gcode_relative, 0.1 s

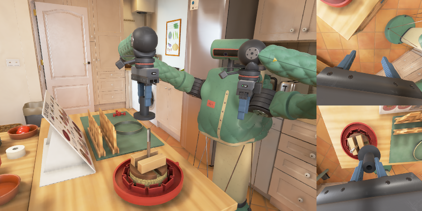R 770 117 293, 0 0 -100, -4 -100 0, 31. L 493 342 261, 0 0 -100, -94 -34 0, 76. Base. Camera 1150 674 476, -60 -75 -28, -79 62 2

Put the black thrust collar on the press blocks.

T1 G91 G1 X7.1 Y19.3 Z0.7 A0.0 B0.0 C0.0 S0.2
